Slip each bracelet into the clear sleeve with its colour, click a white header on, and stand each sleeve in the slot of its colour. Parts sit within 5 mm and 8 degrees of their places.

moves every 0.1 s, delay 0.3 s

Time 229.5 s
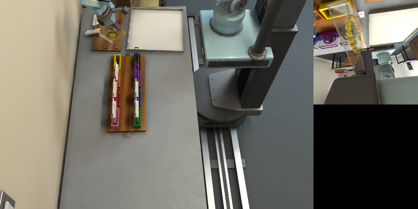C558 R461779520547588502496500600001e515708525

hold
hold
R500500501
R500500502
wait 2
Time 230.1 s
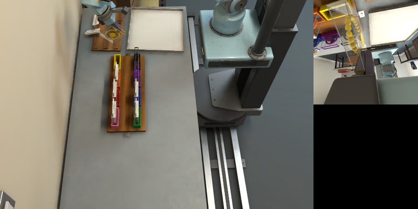C558 R461779520548588502497500600001e515708525

hold
R500500498500509499500
R500500497499519497500
R500500497498526495500
R500500496497531494500
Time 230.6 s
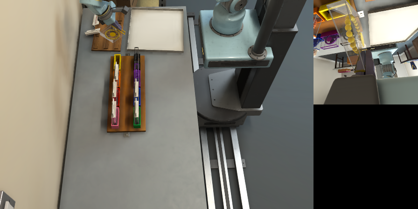C558 R461779520548588501498500600001e514708525

R499500495497533494500
R499500495497533494500
R498500494495533494500
R498501493493532494500e503498497
